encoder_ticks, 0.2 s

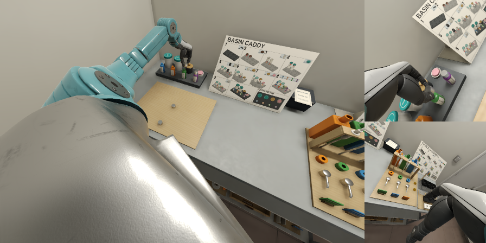R joints 37 60 0 120 61 -98 25, 461 -391 261, 0 -1 -100, 100 0 0, 96, tips 15 -12 123, 21 106 124, 4 106 125. L joints 38 61 -3 64 60 -69 -12, 517 626 138, 0 0 -100, -99 -17 0, 9, tips 15 -31 125, 15 -64 126, 7 -45 63. Torso joints 314. Base. Camera 106 59 538, 32 47 -82, 83 -56 0
2469,2735,2052,3409,2737,931,2336,96,15,-12,123,21,106,124,4,106,125,2482,2737,2016,2780,2736,1267,1907,9,15,-31,125,15,-64,126,7,-45,63,314,0,0,2048

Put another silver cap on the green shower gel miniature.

2469,2736,2053,3409,2738,931,2336,96,15,-12,123,21,106,124,4,106,125,2523,2718,1999,2694,2732,1295,1842,0,16,-39,123,17,-56,123,7,-45,63,314,0,0,2048
